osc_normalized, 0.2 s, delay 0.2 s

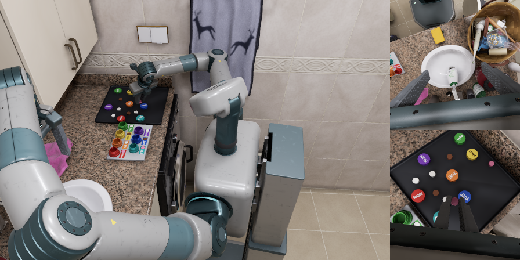R 554 -533 963, 36 -30 -88, -63 -77 0, 18. L 476 216 1300, 0 0 -100, 0 100 0, 128. Base. Camera -9 654 1918, 17 -72 -67, -98 -22 -1

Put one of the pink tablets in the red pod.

[0.013, 0.297, 0.002, 0.009, -0.005, 0.217, 0.80, 0.000, 0.000, 0.000, 0.000, 0.000, 0.000, -1.00, 0.000, 0.000, 0.000]
